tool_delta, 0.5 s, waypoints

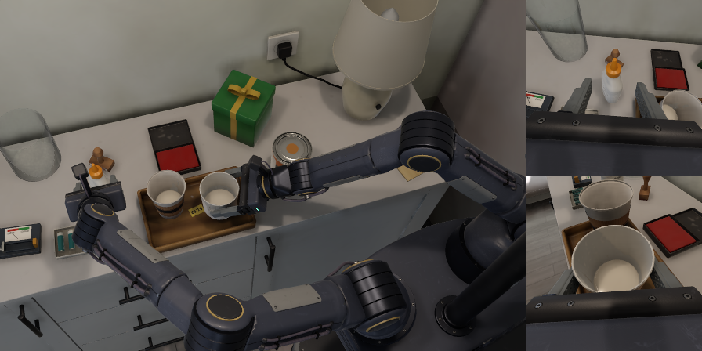R -50 1227 646, -86 50 5, 5 0 100, 87. L -309 1122 610, -22 63 75, 96 0 29, 62. Camera 1311, 4 87 50, 100 -5 0

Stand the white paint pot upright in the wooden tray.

R480499512500500500495 L500500500
